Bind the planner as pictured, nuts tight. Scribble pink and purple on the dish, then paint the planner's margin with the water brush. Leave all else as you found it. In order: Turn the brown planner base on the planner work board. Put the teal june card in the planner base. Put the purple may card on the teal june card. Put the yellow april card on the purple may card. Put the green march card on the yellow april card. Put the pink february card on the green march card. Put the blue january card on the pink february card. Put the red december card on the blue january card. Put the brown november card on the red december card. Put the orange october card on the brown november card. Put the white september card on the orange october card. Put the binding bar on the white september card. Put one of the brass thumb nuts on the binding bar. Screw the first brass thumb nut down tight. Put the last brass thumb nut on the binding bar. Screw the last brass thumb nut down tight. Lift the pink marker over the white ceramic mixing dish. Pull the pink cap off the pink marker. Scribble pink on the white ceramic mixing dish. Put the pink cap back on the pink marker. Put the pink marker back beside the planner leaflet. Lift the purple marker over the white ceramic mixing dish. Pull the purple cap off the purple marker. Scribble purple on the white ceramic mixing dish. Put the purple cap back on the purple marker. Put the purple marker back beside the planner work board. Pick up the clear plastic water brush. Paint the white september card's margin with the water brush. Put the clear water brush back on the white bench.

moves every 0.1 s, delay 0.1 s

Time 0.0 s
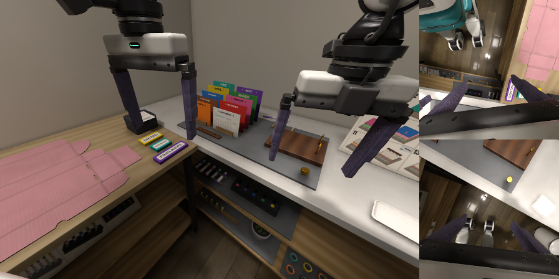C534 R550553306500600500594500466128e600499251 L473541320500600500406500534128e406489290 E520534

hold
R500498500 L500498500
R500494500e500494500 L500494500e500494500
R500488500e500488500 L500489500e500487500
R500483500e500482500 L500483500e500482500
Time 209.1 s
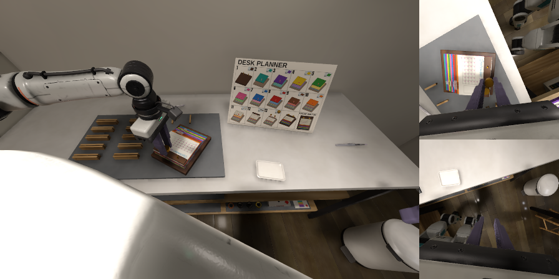C551 R601580263500600500591500460030e629522194 L460608325500600500471500404025e387540306 E524552

L512504497
L514505496
L514504496
L513504496
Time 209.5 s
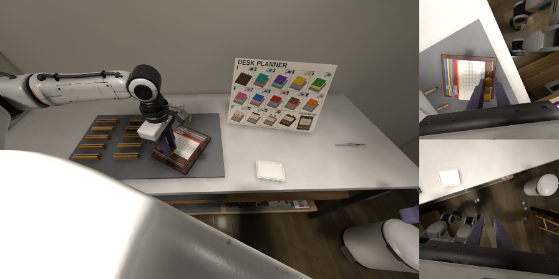C551 R601580263500600500591500460030e629522194 L465609323500600500471500404025e390541309 E524552

L512504496e511502508
L508503497e506499505
hold
L500502500
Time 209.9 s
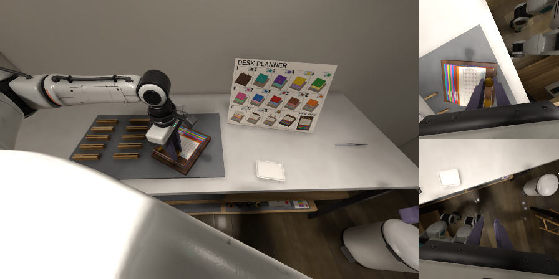C551 R601580263500600500591500460030e629522194 L469611322500600500471500404025e395542312 E524552

L500505500
L500507500
L500506500
L500504500
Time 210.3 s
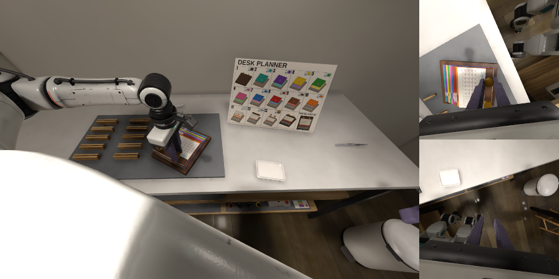C551 R601580263500600500591500460030e629522194 L469613322500600500471500404025e395543312 E524552

hold
hold
hold
L500502500
L500504500499504500500
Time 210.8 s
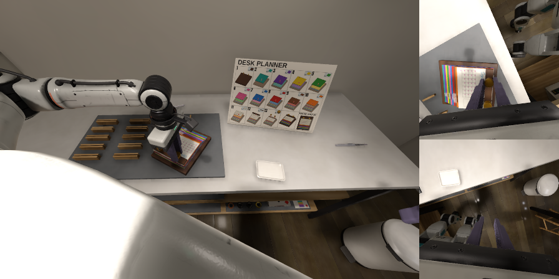C551 R601580263500600500591500460030e629522194 L469614322500600500471500404025e395544312 E524552

L500503500499524500500
L501501500500545500500
L501501500500554500500
L501501500500556500500e500496501
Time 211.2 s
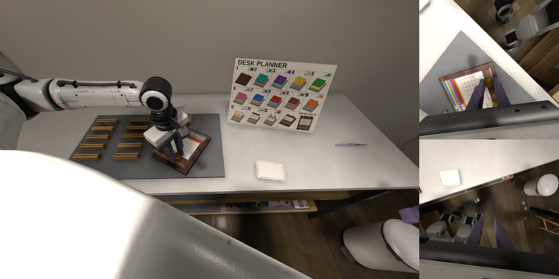C551 R601580263500600500591500460030e629522194 L469615322500600500424500435025e395544312 E524552

L501501500500557500500
L501501500500557500500
L501501500500556500500
L501501500500556500500
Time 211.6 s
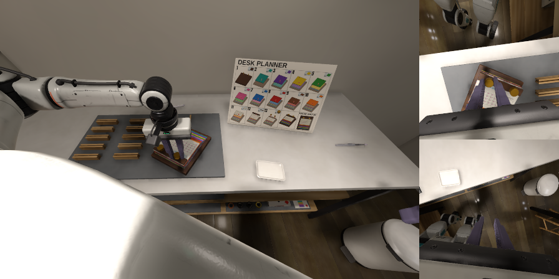C551 R601580263500600500591500460030e629522194 L469615322500600500400500506025e395543312 E524552

L501501500500557500500
L500501500500557500500e502496501
L500501500500556501500
L500501500500556501500
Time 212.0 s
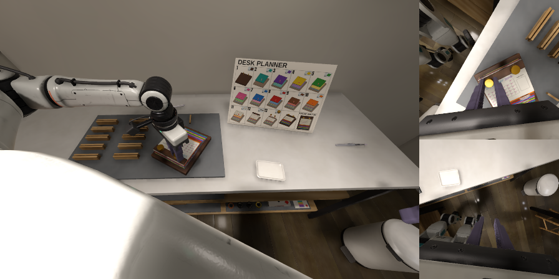C551 R601580263500600500591500460030e629522194 L469615322500600500449500586025e395541313 E524552

L500501500500557500500
L500501500500557500500
L500501500500556500500e502496501
L500501500500556500500
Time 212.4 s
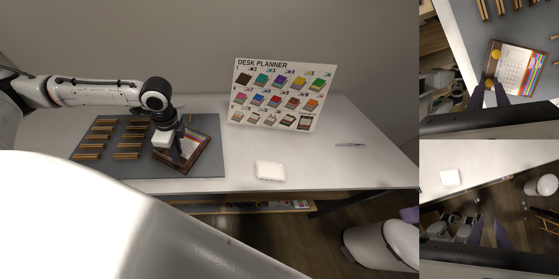C551 R601580263500600500591500460030e629522194 L469615322500600500523500597025e395541313 E524552

L500501500500556500500
L500501500500557500500
L500501500500557500500
L500501500500556500500e502496501
